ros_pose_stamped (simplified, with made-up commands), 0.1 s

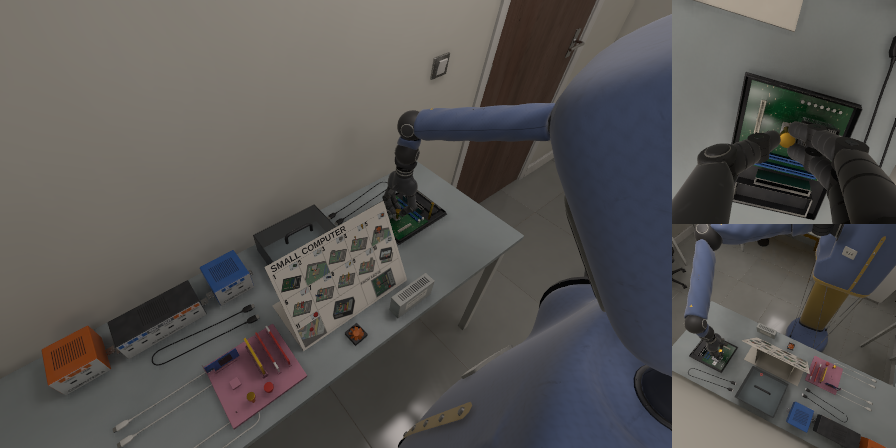R 728 -593 77, 0 0 -100, 99 13 0, 9, tips 0 -16 177, 15 15 177, -15 16 177. Base. Camera 135 196 1065, 52 -42 -74, -65 -76 -3
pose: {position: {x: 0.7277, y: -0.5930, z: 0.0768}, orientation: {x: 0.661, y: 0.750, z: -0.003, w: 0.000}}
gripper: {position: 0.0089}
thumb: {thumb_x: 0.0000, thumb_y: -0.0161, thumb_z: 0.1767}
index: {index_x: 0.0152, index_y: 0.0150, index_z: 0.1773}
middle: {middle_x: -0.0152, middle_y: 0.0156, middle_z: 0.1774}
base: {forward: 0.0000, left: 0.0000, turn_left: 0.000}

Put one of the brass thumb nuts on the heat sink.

pose: {position: {x: 0.7290, y: -0.5910, z: 0.0779}, orientation: {x: 0.805, y: 0.593, z: 0.000, w: 0.002}}
gripper: {position: 0.0000}
thumb: {thumb_x: 0.0000, thumb_y: -0.0086, thumb_z: 0.1738}
index: {index_x: 0.0152, index_y: 0.0111, index_z: 0.1755}
middle: {middle_x: -0.0152, middle_y: 0.0096, middle_z: 0.1754}
base: {forward: 0.0000, left: 0.0000, turn_left: -0.001}
